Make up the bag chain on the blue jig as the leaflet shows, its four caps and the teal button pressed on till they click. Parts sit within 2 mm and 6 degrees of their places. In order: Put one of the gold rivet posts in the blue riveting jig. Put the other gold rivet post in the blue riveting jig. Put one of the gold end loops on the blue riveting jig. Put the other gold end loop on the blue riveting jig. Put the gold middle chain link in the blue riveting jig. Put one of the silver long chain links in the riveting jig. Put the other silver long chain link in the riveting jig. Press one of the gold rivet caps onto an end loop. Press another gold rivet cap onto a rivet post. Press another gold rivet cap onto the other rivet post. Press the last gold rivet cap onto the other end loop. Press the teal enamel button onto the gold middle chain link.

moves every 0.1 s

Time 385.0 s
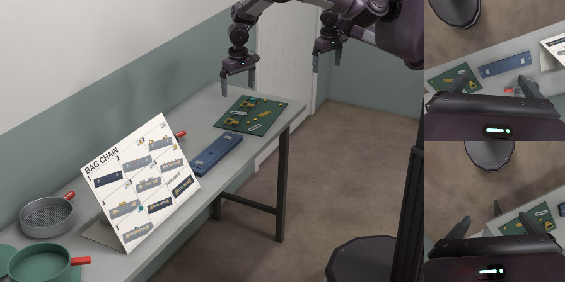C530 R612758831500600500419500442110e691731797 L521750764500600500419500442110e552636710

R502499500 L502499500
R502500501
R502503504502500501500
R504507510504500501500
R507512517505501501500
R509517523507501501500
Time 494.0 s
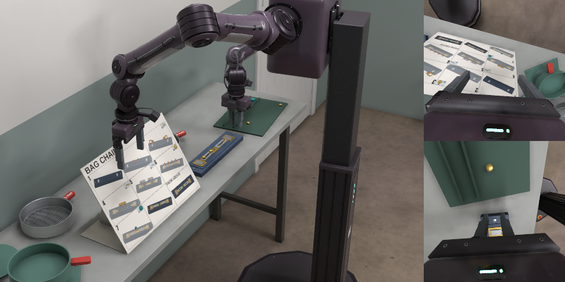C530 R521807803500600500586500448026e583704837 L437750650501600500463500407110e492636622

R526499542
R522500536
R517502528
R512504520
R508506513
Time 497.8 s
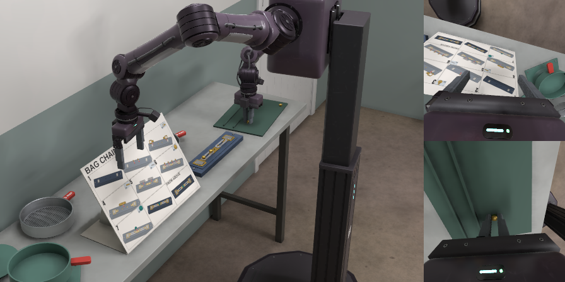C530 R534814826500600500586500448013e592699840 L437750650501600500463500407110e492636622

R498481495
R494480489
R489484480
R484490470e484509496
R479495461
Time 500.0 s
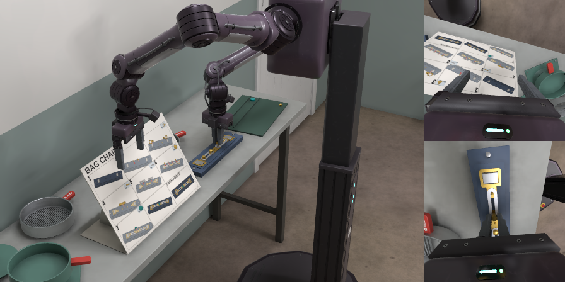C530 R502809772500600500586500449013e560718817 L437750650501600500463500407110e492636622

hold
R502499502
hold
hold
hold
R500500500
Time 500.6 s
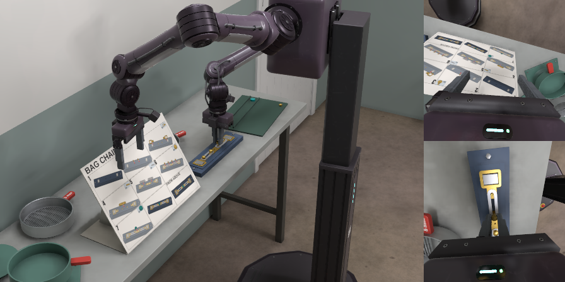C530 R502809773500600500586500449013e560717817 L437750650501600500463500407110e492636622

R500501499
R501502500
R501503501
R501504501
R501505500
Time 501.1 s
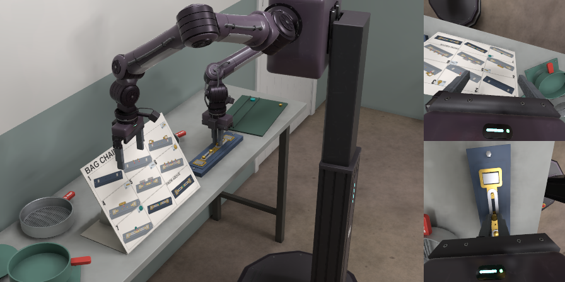C530 R502811772500600500586500449013e560718816 L437750650501600500463500407110e492636622

R501505500
R501504500
R502505500
R502506500
hold
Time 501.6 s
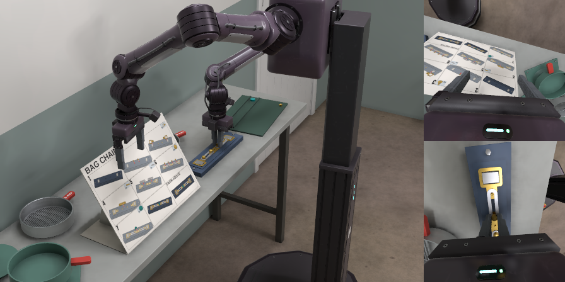C530 R502812772499600500586501449013e560718816 L437750650500600500463500407110e492636622

hold
R502505501
hold
hold
R502501501
R502498501
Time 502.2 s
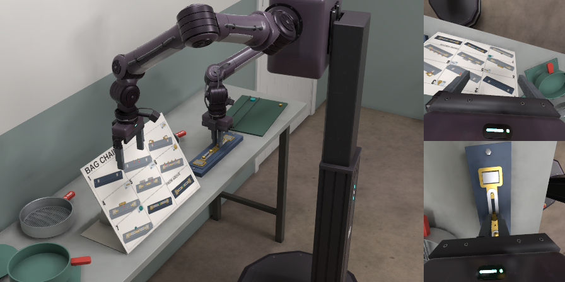C530 R502811772500600500586500449013e560718816 L437750650501600500463500407110e492636622

R502498501
hold
hold
hold
hold
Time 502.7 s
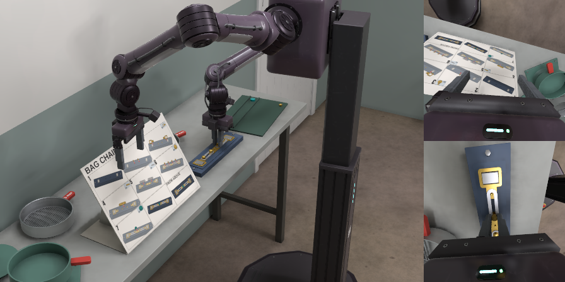C530 R502811772500600500586500449013e560718816 L437750650501600500463500407110e492636622

hold
hold
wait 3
R501501501500500500510
R501501501500500500508
hold
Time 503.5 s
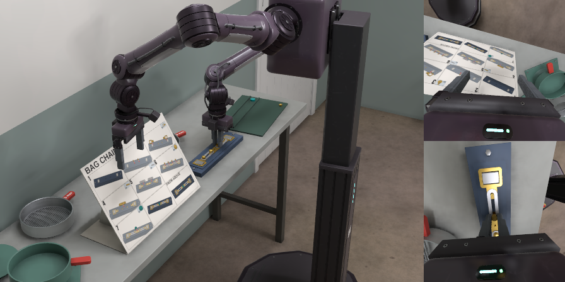C530 R502811772500600500586500449013e560718816 L437750650501600500463500407110e492636622

hold
hold
hold
R502498501
R505494504
R508489510
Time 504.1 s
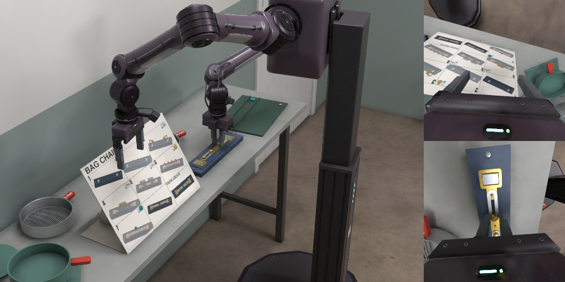C530 R503810773500600500586500449021e561718817 L437750650501600500463500407110e492636622

R514489519
R521491527500500500505
R526495535
R529498540
R531500542
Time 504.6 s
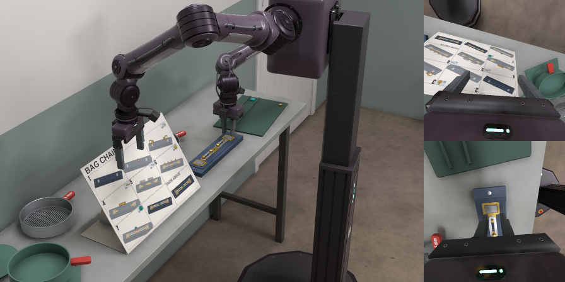C530 R512807786500600500586500449026e574712829 L437750650501600500463500407110e492636622

R531500542e528477524
R531500542
R531500542
R531499542
R530499542
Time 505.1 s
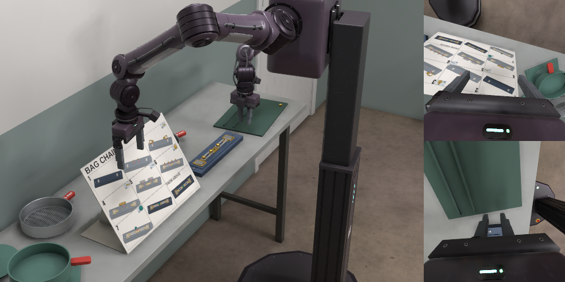C530 R530807809500600500586500449026e590698840 L437750650501600500463500407110e492636622

R531500542
R531500542
R531500542
R531500542
R531499542
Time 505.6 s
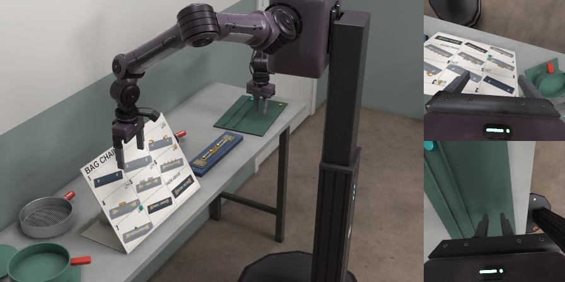C530 R548807835500600500586500449026e602685845 L437750650501600500463500407110e492636622

R531499542
R531500541
R530500540
R527499537
R523499532
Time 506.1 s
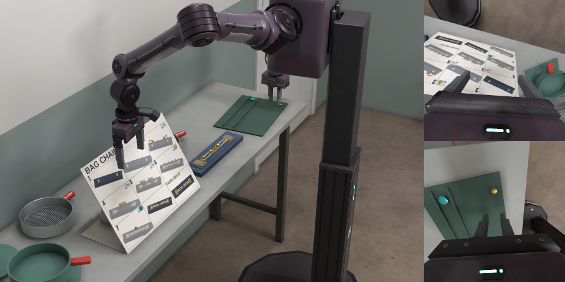C530 R563807855500600500586500449026e607676846 L437750650501600500463500407110e492636622

R519502524
R513504517
R508506510
R505507505
R503506502
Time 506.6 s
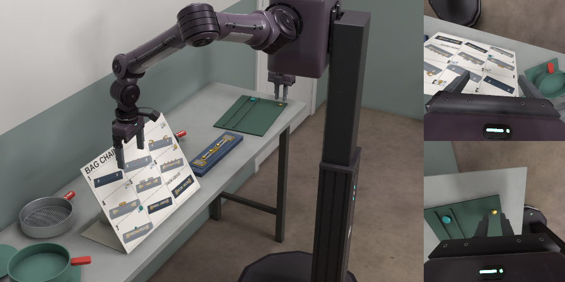C530 R571809866500600500586500449026e607677846 L437750650501600500463500407110e492636622

R502504501
hold
hold
hold
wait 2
R500499498
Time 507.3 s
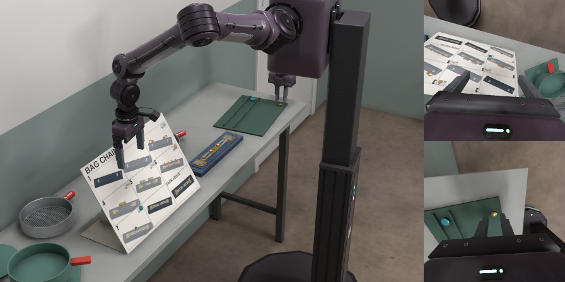C530 R572811866500600500586500449026e607678845 L437750650501600500463500407110e492636622

hold
hold
hold
R501503499
R500508499
R500510499
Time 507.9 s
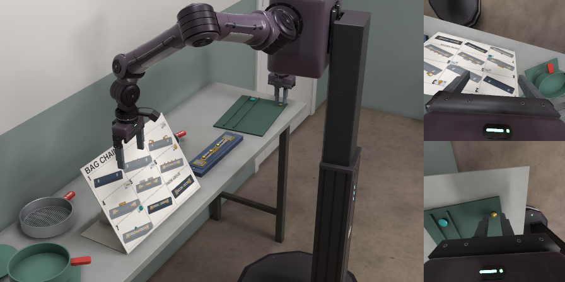C530 R571813866500600500586500449026e606679845 L437750650501600500463500407110e492636622

R501510500
R501508499
R501505499
hold
hold
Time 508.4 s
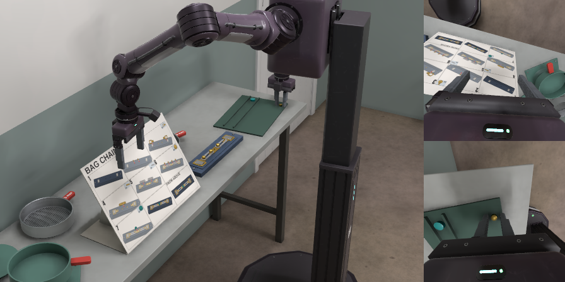C530 R571816866500600500586500449026e605683844 L437750650501600500463500407110e492636622

R501499500500501500474
hold
R501500499500500500500
hold
hold
R501499500
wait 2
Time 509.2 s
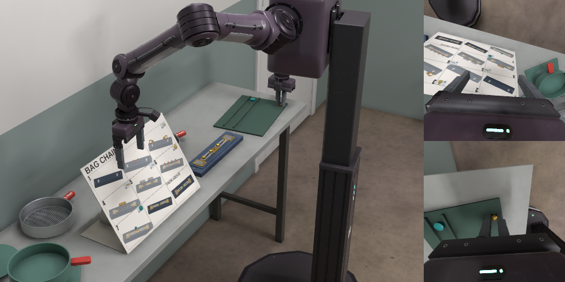C530 R571816866500600500586500449013e605683844 L437750650501600500463500407110e492636622

hold
R500492499
R500485499
R498481495
R494480489
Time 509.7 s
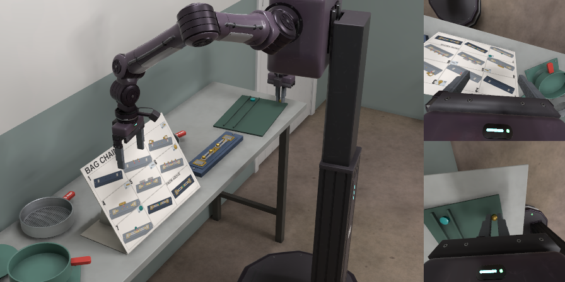C530 R570810865500600500586500448013e607678845 L437750650501600500463500407110e492636622

R487484481
R481489473
R476494466
R472498461
R470500459
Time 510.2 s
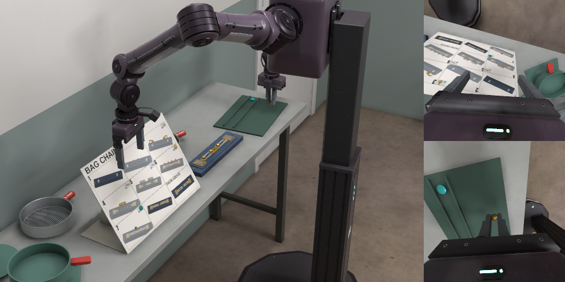C530 R557806848500600500586500449013e606678846 L437750650501600500463500407110e492636622

R471500459e487519498
R471500459e484519498
R471499458
R471499458
R471500459
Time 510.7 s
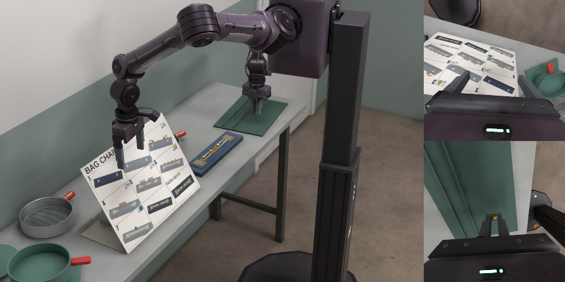C530 R540806825500600500586500449013e598689844 L437750650501600500463500407110e492636622

R471500460
R471500460
R471499459
R471499459
R471500459
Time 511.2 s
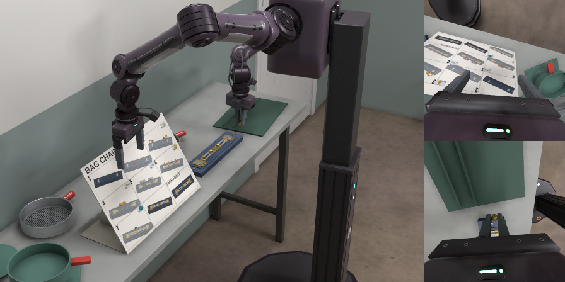C530 R523806803500600500586500449013e585703837 L437750650501600500463500407110e492636622

R472500460
R475499464
R478499469
R484501476
R489503483
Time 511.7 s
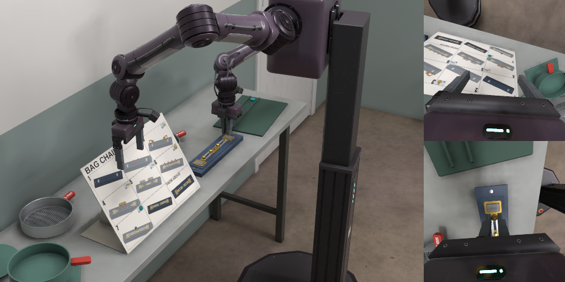C530 R510807786500600500586500449013e571713827 L437750649501600500463500407110e492636622

R494504490
R497504494
R499503498
R500502500
R501501500
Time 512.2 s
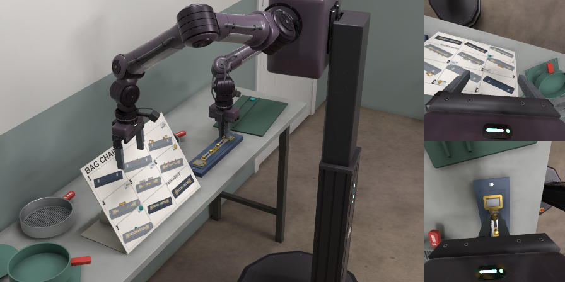C530 R508808783500600500586500449013e568714824 L437750650501600500463500407110e492636622

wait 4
R501500501
R502500502
hold
hold
hold
R500500500
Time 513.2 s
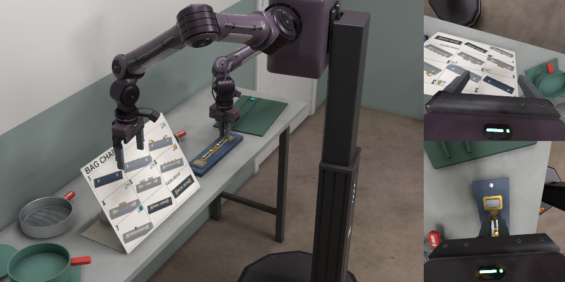C530 R509809784500600500586500449013e568714824 L437750650501600500463500407110e492636622

R500501500
R500502500
R501503500
R502504500
R502505500
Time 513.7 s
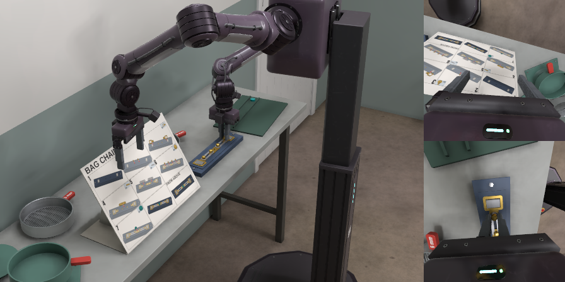C530 R508811783500600500586500449013e568715824 L437750650501600500463500407110e492636622

R501505500
R501504500
R501506500
R501506500
hold
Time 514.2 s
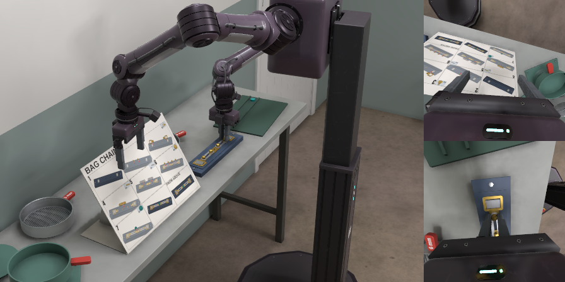C530 R508811783500600500586500449013e568715823 L437750650500600500463500407110e492636622

hold
hold
R502502501
R502499501
R502498501
hold
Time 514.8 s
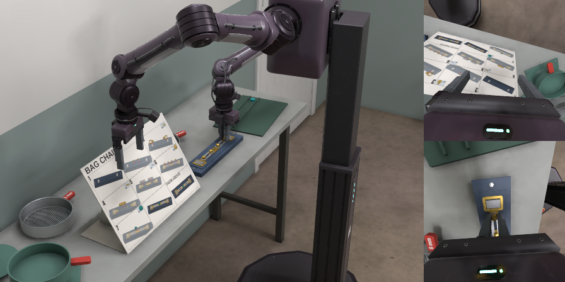C530 R508811783500600500586500449013e568715824 L437750650501600500463500407110e492636622

R501498500
hold
hold
hold
hold
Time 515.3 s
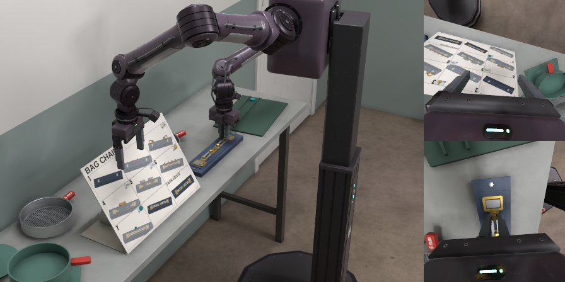C530 R508811783500600500586500449013e568715824 L437750650501600500463500407110e492636622

hold
hold
R502500500
R502501501500500500510
R501501501500500500508
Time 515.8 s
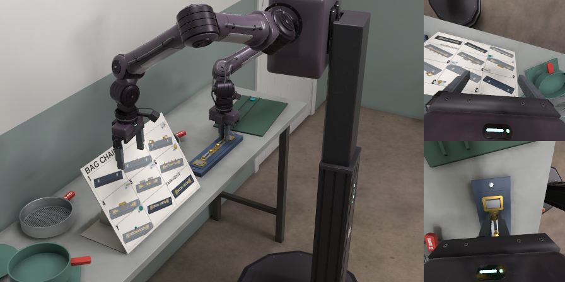C530 R508811783500600500586500449013e568715823 L437750650501600500463500407110e492636622

hold
hold
R502499501
R503494506500502500500
R505489512500505500500
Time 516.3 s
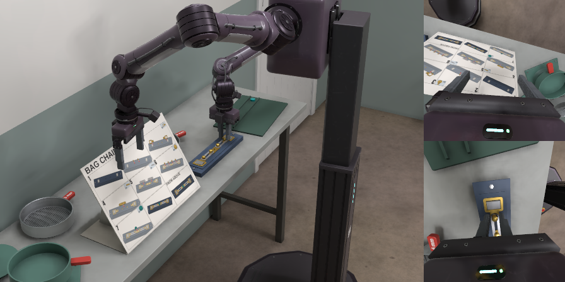C530 R509810785500600500585500447021e568715824 L437750650501600500463500407110e492636622

R508489521500509500500e509491513
R512491531500512500513
R514495541500515500500
R516499546500518500500
R517500548500519500500
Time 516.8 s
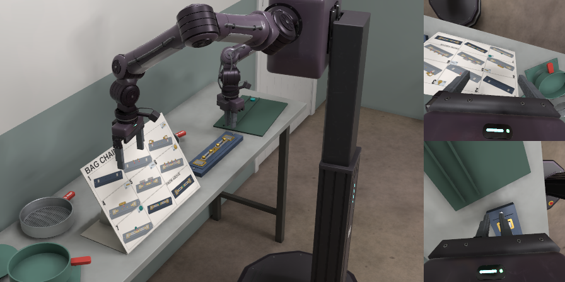C530 R516807805500600500567500425022e578709833 L437750650501600500463500407110e492636622

R516499548500519500500
R516500548500519500500
R516500548500519500500
R517499548500519501500
R517499548500519500500
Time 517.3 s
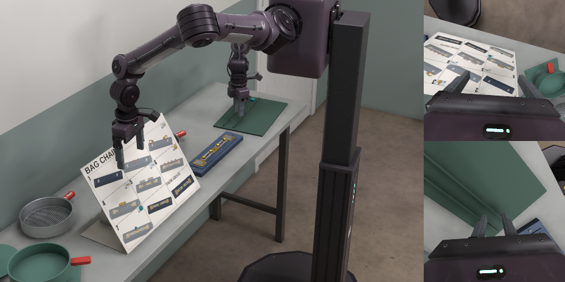C530 R525807832500600500535500406034e589701839 L437750650501600500463500407110e492636622

R516500547500519500500
R516500547500519500500
R517499548500519500500
R516499547500519500500
R517500547501519500500
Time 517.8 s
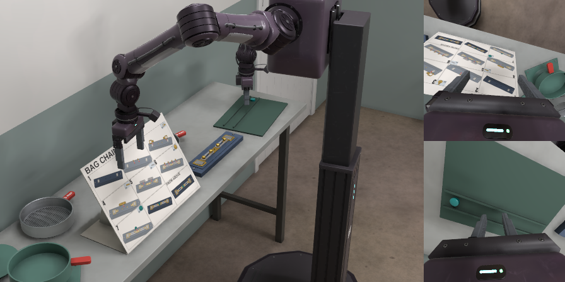C530 R533807855500600499502499400034e594696841 L437750650501600500463500407110e492636622

R516499546501518500500
R515499542500517500500
R512500536500515501500
R509502527500511500500
R508503520501508500500
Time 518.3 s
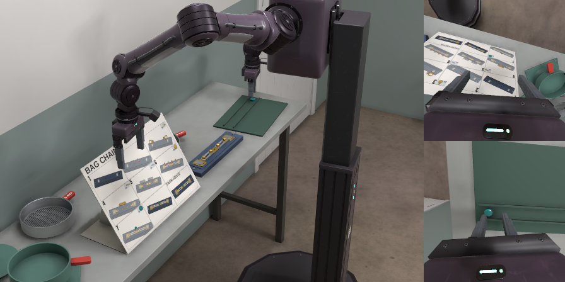C530 R540807877500600499473499404034e591696841 L437750650500600500463500407110e492636622

R505505512501505500500
R504507506500503500500
R502506502
R501504500
hold
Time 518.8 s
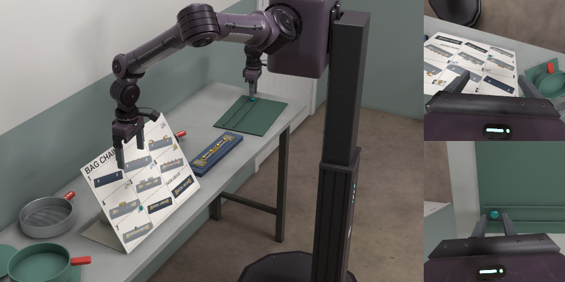C530 R542811881500600499468499405034e587699840 L437750650501600500463500407110e492636622

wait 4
R500499499
hold
hold
R501499498
hold
hold
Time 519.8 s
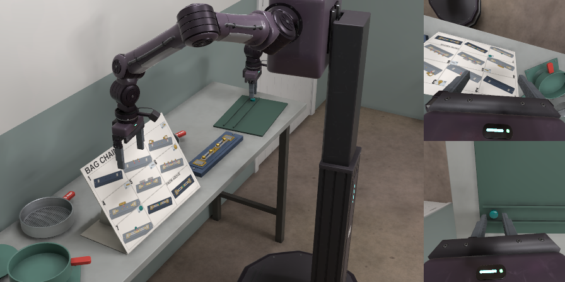C530 R542811880500600500468500405034e588699840 L437750650501600500463500407110e492636622

R501502500
R501506500
R500509499
R500510498
R501507499
